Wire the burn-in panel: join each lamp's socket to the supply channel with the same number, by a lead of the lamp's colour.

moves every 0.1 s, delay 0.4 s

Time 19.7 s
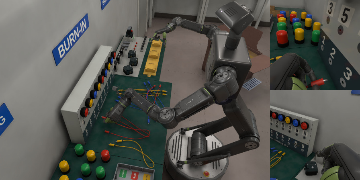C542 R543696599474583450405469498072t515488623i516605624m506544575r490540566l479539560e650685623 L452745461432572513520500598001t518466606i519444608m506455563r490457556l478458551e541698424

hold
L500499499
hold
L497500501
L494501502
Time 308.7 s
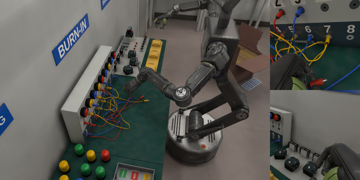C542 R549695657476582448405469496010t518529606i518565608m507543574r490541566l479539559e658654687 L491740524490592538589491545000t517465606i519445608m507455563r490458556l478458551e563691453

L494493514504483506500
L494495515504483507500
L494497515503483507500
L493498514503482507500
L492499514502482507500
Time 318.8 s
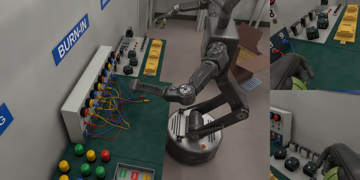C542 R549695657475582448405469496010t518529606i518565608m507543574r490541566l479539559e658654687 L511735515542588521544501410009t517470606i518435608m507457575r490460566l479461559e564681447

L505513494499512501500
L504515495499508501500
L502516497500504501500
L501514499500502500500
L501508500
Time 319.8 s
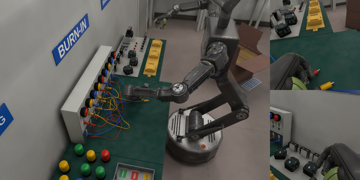C542 R549695657475582448405469496010t518529606i518565608m507543574r490541566l479539559e658654687 L515748509544590504509500400009t517470606i518435608m507457575r490460566l479461559e559685455

L507505498502498501500
L510507498504497501500
L511509498505497500500
L508511499504497500500
L504511500
L502510499501499500500
L501507499
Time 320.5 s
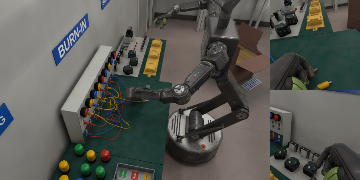C542 R549695657475582448405469496010t518529606i518565608m507543574r490541566l479539559e658654687 L518751508543590510512505401009t517470606i518435608m507457575r490460566l479461559e563687451

L501504500
hold
L501502499496500500500
L501503498494499500500
L501502498495499500500
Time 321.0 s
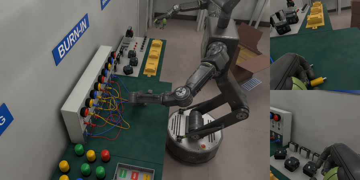C542 R549695657476582448405469496010t518529606i518565608m507543574r490541566l479539559e658654687 L519755509543590513514507401010t518470606i518435608m507457575r490460566l479461559e564689452

Lt499501501
Lt499502501
hold
Lt499497501i501505500
hold
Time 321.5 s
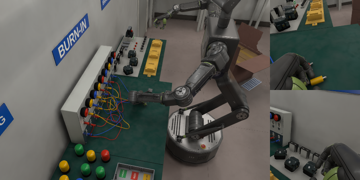C542 R549695658475582448405469496010t518529606i518565608m507543574r490541566l479539559e658654687 L519756508542590508515501401009t518470606i518436608m507457575r490460566l479461559e563688451

L501502498500501499500
Lt499497500i500505500e497498502
Li500505500
Lt499498500
Lt499500499i500501499m500500499
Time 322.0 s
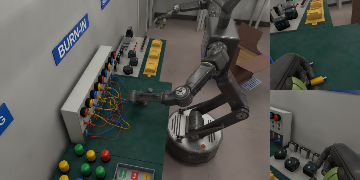C542 R549695657475582448405469496010t518529606i518565608m507543574r490541566l479539559e658654687 L519756508543590507515501401005t518468606i518440608m507457575r490460566l479461559e563688452

Lt500497498i501503498m500500497r500500498l500499499
Lt500494497i501505497r500500497l501500497
Li501506497m500500497r500500497l501500497
Lt500493498i501507497m500500497r500500497l501499497
Lm500500497r500500497l501500498
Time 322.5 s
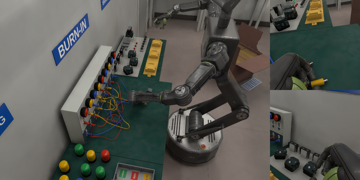C542 R549695657475582448405469496010t518529606i518565608m507543574r490541566l479539559e658654687 L519756508543590507515501401002t518467605i519443607m507457574r490460566l479461559e562688452

Lm500500497r500500497l500500498
L502501499m500500497r500500497l500500498
hold
Lm500500497r500499497l500499498
hold
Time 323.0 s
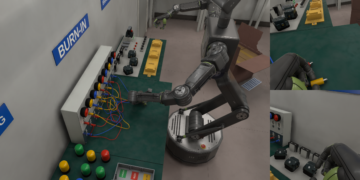C542 R549695657475582448405469496010t518529606i518565608m507543574r490541566l479539559e658654687 L519756508543590507515501401000t518465605i519443607m507456569r490460561l479461555e562688452

Lm500500497l500499498
Lm500499498r500499498
L501500499t500492496i501509496l500499499
L500495500t501486493i503513493r499498499
L499489500500499501500t501485491i503515491
L498481500t501487494i502512494m500499499
L498476500500498500500t500492497i501508497r500499499
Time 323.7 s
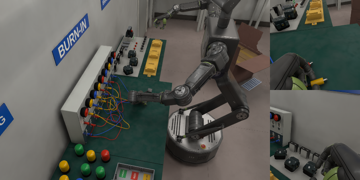C542 R549695657475582448405469496010t518529606i518565608m507543574r490541566l479539559e658654687 L519756508543590507515501401001t518465606i519444607m507456563r490459557l478459551e562688452

L498478501500495499500
L498483501501492499500t501492496
L498486500501489499500
L499487500500486499500
L499487500500484499500
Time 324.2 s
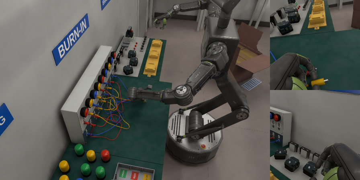C542 R549695657475582448405469496010t518529606i518565608m507543574r490541566l479539559e658654687 L518747508543590509519501402001t518466607i519444608m507455563r490457556l478458551e563684449

L498487500501482499500
L498487500501481499500
L498487501501481499500
L497487501501482499500
L496488501501482499500
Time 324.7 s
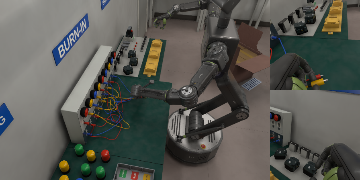C542 R549695657475582448405469496010t518529606i518565608m507543574r490541566l479539559e658654687 L516740509541589521544501410001t518466607i519444608m507455562r490457556l478458551e569680442

L496488501501482499500e511486490
L496489502501481499500
L495488502501481499500
L496489502501482499500
L495489502501482500500
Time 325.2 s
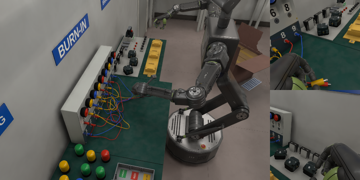C542 R549695657475582448405469496010t518529606i518565608m507543574r490541566l479539559e658654687 L513733511532587537574501433001t518466607i519444608m507455562r490457556l478458551e576675436

L494490502501481500500
L493490503501481499500
L493491503501481499500
L492491503501481500500
L492492503501481500500
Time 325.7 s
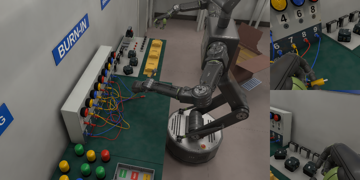C542 R549695657476582448405469496010t518529606i518565608m507543574r490541566l479539559e658654687 L510728512518586547592501462001t518466607i519444608m507455562r490457556l478458551e580670433

L491492504502481500500
L491492504502481500500
L491493504501481500500
L490493504501481500500
L490494504502481501500
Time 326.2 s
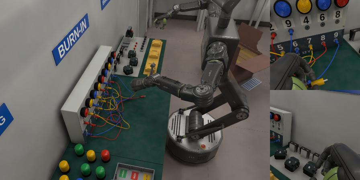C542 R549695657475582448405469496010t518529606i518565608m507543574r490541566l479539559e658654687 L505724515502585553600501495001t518466607i519444608m507455562r490457556l478458551e580669433

L490494504502481501500
L491494504501481500500
L491494505501481501500e484506511
L490495505502481501500e483507513
L490495504502482501500
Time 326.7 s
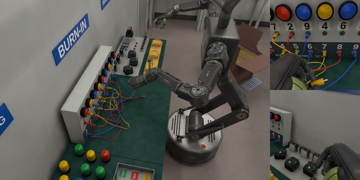C542 R549695657475582448405469496010t518529606i518565608m507543574r490541566l479539559e658654687 L499721517485584553597501526001t518466607i519444608m507455562r490457556l478458551e576673436

L490496504501482501500
L490496504501481501500
L490497505501481501500
L490497505501482501500
L490498504501482501500
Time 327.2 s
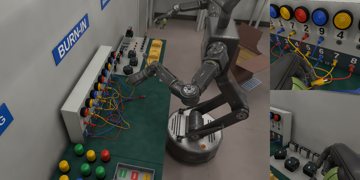C542 R549695657475582448405469496010t518529606i518565608m507543574r490541566l479539559e658654687 L492719520465582546580501560001t518466607i519444608m507455562r490457556l478458551e567678444

L490498504501481501500
L490499505501481501500
L490499505500482501500e482505529
L490500504500482501500e483503529
L489500504500483502500
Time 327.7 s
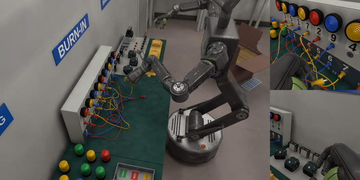C542 R549695658476582448405469496010t518529606i518565608m507543574r490541566l479539559e658654687 L486718522451580534558500582001t518466607i519444608m507455562r490457556l478458551e557684457

L490500504501485501500
L489500503501488501500
L486501503500491501500t502491496i501507496
L483502504500494501500
L478502504500497500500
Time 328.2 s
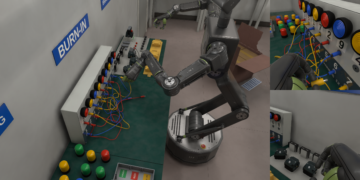C542 R549695658476582448405469496010t518529606i518565608m507543574r490541566l479539559e658654687 L479718524441579517527500596001t518466607i519444608m507455562r490457556l478458551e549687472

L476503504
L480503503t502491495i502508495
L486502502t502489494i502509494
L493501500t501490495i502508495
Lt500492496i501507496
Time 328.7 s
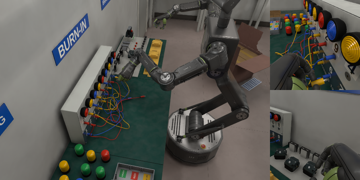C542 R549695658475582448405469496010t518529606i518565608m507543574r490541566l479539559e658654687 L468720527440579512519500598001t519465607i518444608m507455562r490457556l478458551e545687482

hold
hold
Lt501492496
hold
hold
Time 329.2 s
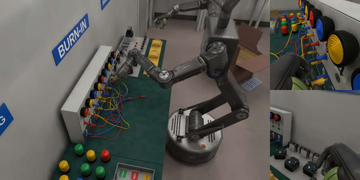C542 R549695658475582448405469496010t518529606i518565608m507543574r490541566l479539559e658654687 L465721527440579512520500598001t519465606i519444608m507455562r490457556l478458551e544687485

hold
hold
L497500500
L494501501e497496506
L493501502
L493501501
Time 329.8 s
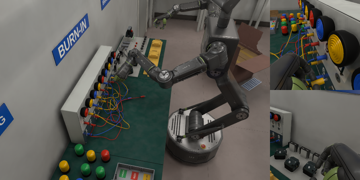C542 R549695658475582448405469496010t518529606i518565608m507543574r490541566l479539559e658654687 L465721527440579512520500598001t519465606i519444608m507455562r490457556l478458551e544687485

L493500501
L494499500
L495499500
L495499500
L495498500
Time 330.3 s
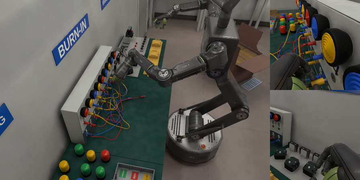C542 R549695658475582448405469496010t518529606i518565608m507543574r490541566l479539559e658654687 L461722528440579512520500598001t519465606i519444608m507455562r490457556l478458551e543686488

L496498500
L497496500t501490495i502509495
L497493500t501489494i502510494
Lt502487493i502512493
Lt503485492i503513492
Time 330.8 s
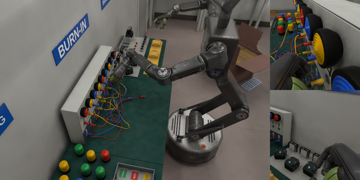C542 R549695658475582448405469496010t518529606i518565608m507543574r490541566l479539559e658654687 L459722529440579512520500598001t518465606i519444608m507455562r490457556l478458551e543685490

Lt504484491i503515491
Lt504483490i502516489
hold
L499498499t504480488i504518487
L499497501t505475483i506522482
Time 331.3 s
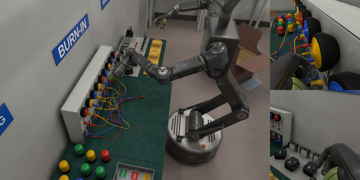C542 R549695658475582448405469496010t518529606i518565608m507543574r490541566l479539559e658654687 L458720529440579512520500598001t517465606i518444608m507455562r490457556l478458551e542685491

L499496502t505474482i506523481
L497496504i506524481
L495497505
L493497506
L492497506t506475482i506525480
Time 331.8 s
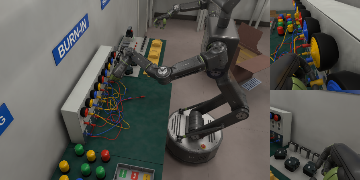C542 R549695657475582448405469496010t518529606i518565608m507543574r490541566l479539559e658654687 L458720529440579511519500598000t517464606i518444608m507455562r490457556l478458551e542685491

L491497508
L492497509
L493497509501501501500t505476483
hold
hold
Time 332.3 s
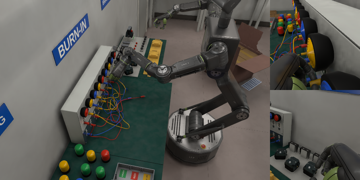C542 R549695657475582448405469496010t518529606i518565608m507543574r490541566l479539559e658654687 L456720530440579511518501598000t517463605i518442609m507455562r490457556l478458551e542684494

hold
L497498502500501500500t505479486i506525482m500501501r500500501l500500501
L500499498500500500500t503489494i503514491m500501505r500501504l501501503
L501499498t502502501i500499497m500501508r500503509l501502507
L501499499t501508501i499494499m499499508r500502505l500502505
L505496499t501509502i499493500m499500506r500501503
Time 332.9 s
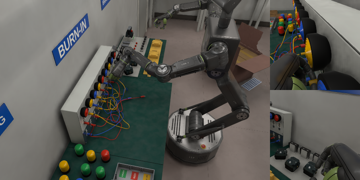C542 R549695657475582448405469496010t518529606i518565608m507543574r490541566l479539559e658654687 L456720530440579511518500598000t516463605i518442609m507455563r490457556l478458551e542684495

L512493497t501508501i499494500m500501504r500500503l500500502
L520492495t501503500i500498500m500501503e502499484
L523491494500501500500t500500499e504499480
L521492494500504500500i500501500r500500501l501500501e505500479
L517495495500508499500i500501500
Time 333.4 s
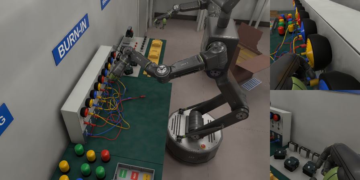C542 R549695658476582448405469496010t518529606i518565608m507543574r490541566l479539559e658654687 L459718530439579511518500598011t518472607i517434608m506456573r490460564l478461558e542684492

L513498496500512499500
L512497497500514499500l500500501
L513497496500517499500
L513498496500518498500
L512499495499519498500t500500501
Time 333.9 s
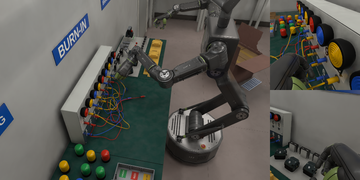C542 R549695658475582448405469496010t518529606i518565608m507543574r490541566l479539559e658654687 L469716528442579519531500595010t518471606i518435608m506456574r490460566l479461559e545684480

L512498496499519499500e513493471
L512499496500519499500e514492471
L512500496500519499500e515493473
L512501496499519499500
L512501496499519499500
